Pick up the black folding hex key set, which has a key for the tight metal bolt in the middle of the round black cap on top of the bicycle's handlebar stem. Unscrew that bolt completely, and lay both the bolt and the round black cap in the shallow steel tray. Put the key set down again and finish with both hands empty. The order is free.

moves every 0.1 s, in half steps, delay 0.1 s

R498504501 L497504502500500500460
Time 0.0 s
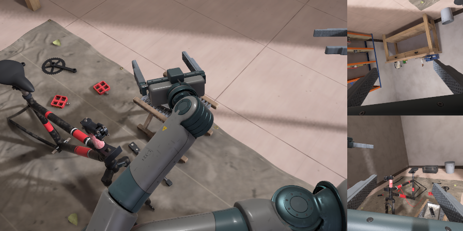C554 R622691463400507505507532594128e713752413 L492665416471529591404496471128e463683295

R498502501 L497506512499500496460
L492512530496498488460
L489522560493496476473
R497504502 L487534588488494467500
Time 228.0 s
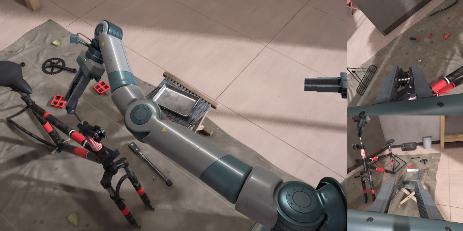C554 R631753470406526524532533589045e722771383 L414725424446566447454529584028e483691382

hold
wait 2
L497504502
L497502502
L495496503
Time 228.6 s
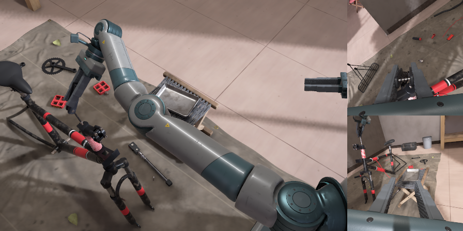C554 R631753470406526524531533589045e722771383 L414725424447565446451529582028e485690385

L493490505
L492484506
L492482506
L493488505
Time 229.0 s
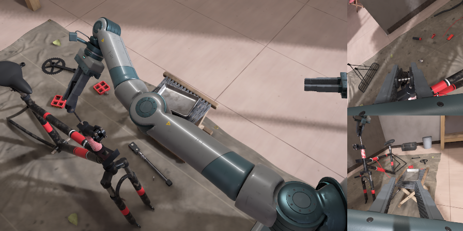C554 R631753470406526524531533589045e722771383 L413723425448565446451529582028e486688386

hold
hold
hold
hold
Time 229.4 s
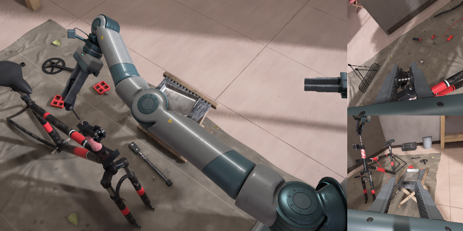C554 R631753470406526523531533589045e722771383 L413721425447565446451529582028e487687388

hold
hold
L500504503
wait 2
L507498510496506498500
L518490519492514496500
L533486533485524493500e490484490
Re502500499 L544486540479532491500e490468490
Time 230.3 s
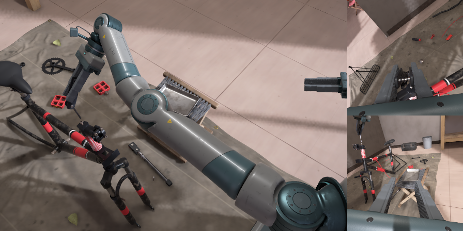C554 R631753470406526524531533589045e722771383 L415720426446565446455532584028e487687387

Re500500500 L550492546475536489500e494460492
L554500545473538487500e498464494
L555504546472540485500e502466499
L555504546472540485500e504476502
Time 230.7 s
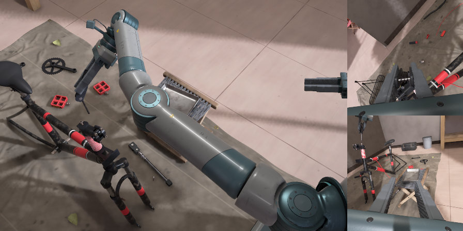C554 R631753470406526523531533589045e722771383 L423718433438560450474545586028e486682386

L557502548471540487500e510476510
L555502549472538488500e514478512
L555500549470538489500e517478517
L555498549470538489500e518478519
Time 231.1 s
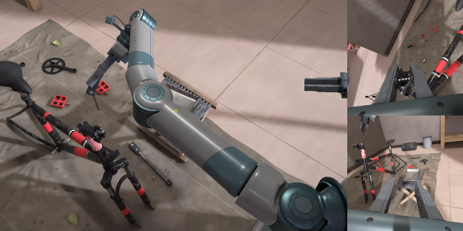C554 R631753470406526523531533589045e722771383 L432718441431557455496559581028e487679387

L556496551470538489500e521480522
L555496549469538490500e521480519
L555494549469538490500
L558496550469538490500e526476526
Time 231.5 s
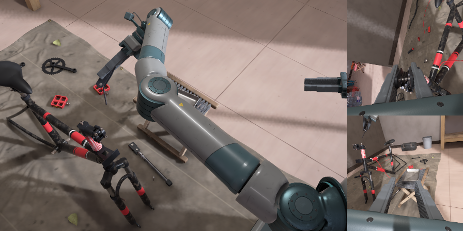C554 R631753470406526524531533589045e722771383 L441717448425554461516571568028e490676390

L555496549469536490500e529470523
L555496549468536493500e531472527
L555500549468536493500e530478525
L556504551468536493500
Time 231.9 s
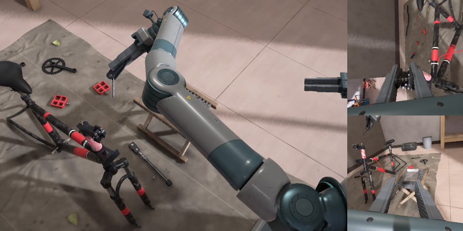C554 R631753470406526524531533589045e722771383 L451715456420550468531581550028e494672394

L556508551465536493500
L556510551465536493500
L555514549465536496500
L553518550465536496500
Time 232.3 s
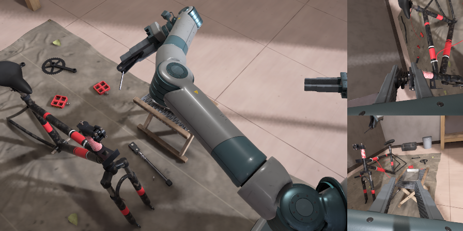C554 R631753470406526524531533589045e722771383 L460716464416548475542587526028e499671398

L552524549466536497500
L550528550465536496500
L549532548466536497500
L548536547464536498500
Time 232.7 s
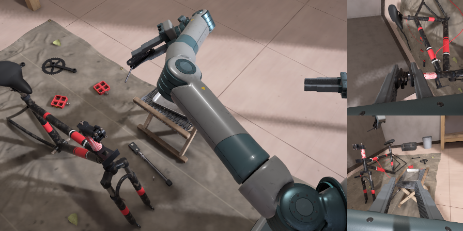C554 R631753470406526524531533589045e722771383 L468719471412545483546589501028e504672402

L548540547464536498500e536502526
L547544545464536498500
L544546545464534498500
L542550541464534498500
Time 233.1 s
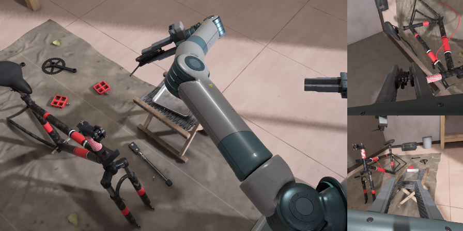C554 R631753470406526524531533589045e722771383 L476724478410543492544586474028e510673406

L539554541464534501500
L536554540464536501500
L536558540464536501500
L535558539465534503500
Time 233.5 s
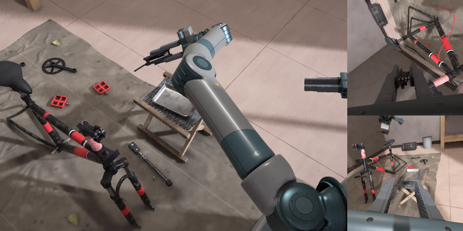C554 R631753470406526524531533589045e722771383 L483732485409542501536579450028e515676410

L535560539464534504500
L534560537464534504500
L533560536464534504500
L533560536465536506500
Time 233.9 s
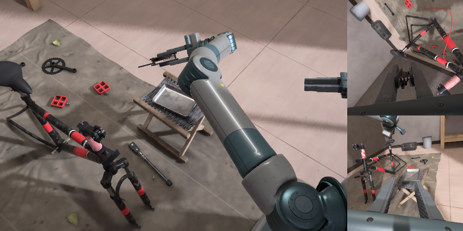C554 R631753470406526524531533589045e722771383 L489741491409541510523567429028e519680412

L534560537465536506500
L537562538463536507500
L534560537464534508500
L536562536464534508500e524538510
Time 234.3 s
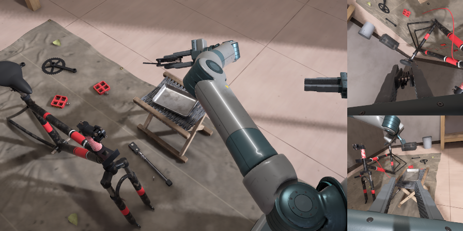C554 R631753470406526524531533589045e722771383 L494750496410540519505552415028e523685414

L536562536466534507500e520542508
L534562537467534509500e518546504
L534562537465534510500e525542507
L536562536467536512500e526538509
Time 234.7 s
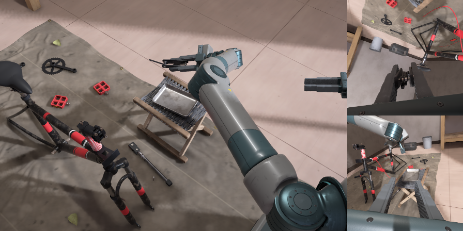C554 R631753470406526524531533589045e722771383 L500760502413540528487534407028e527691416

L537562538467536512500
L536560536467536512500e523536505
L537560538467534512500e528542505
L536560536467534512500e524542503
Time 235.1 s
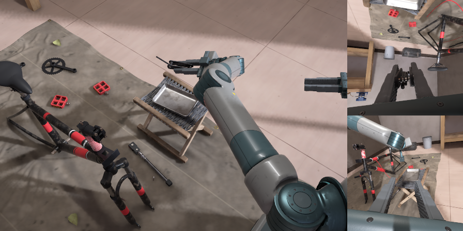C554 R631753470406526524531533589045e722771383 L506769507416541537467515407028e531698417

L529554531471530511500e525532504
L525544524477524509500
L516526516487516507500
hold
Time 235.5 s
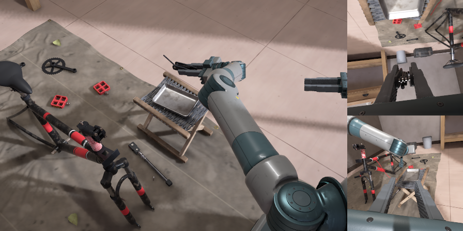C554 R631753470406526524531533589045e722771383 L511776512420542543452498412028e535704417

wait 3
L498504501
hold
R498506501 L498508501
R498514501e503510500 L500518500e501510502
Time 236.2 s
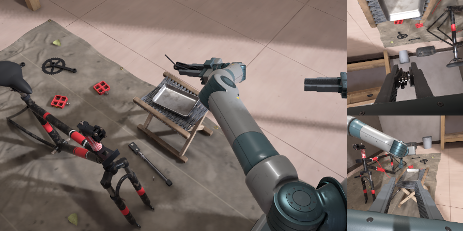C554 R631753470406526524531533589045e722771383 L512777513421541544450496414028e536705417

R498530501e503526500 L500530500e501524502
R498546501e503542500 L500548500e501540502
R498560501e502554499 L498562501e503554500
R498570501e502558496 L498570501e506562501
